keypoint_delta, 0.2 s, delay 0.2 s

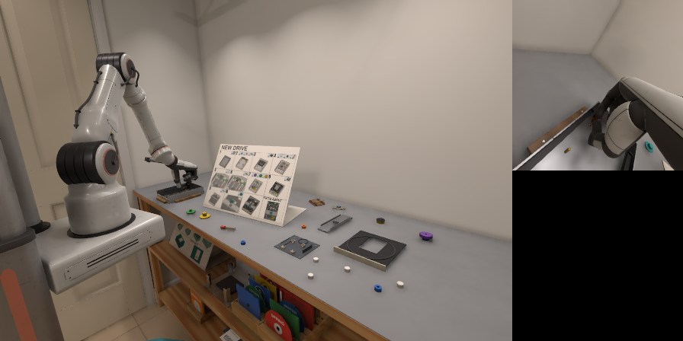R -406 395 1349, 4 98 17, 42 -17 89, 0, tips 24 51 155, 26 79 157, 9 62 96, -14 59 85, -30 58 77. Base. Camera 419, -2 23 97, 100 7 0

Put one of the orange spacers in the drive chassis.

R500504500t500502499i500497498m500500500r500500500l501500500 B500500500
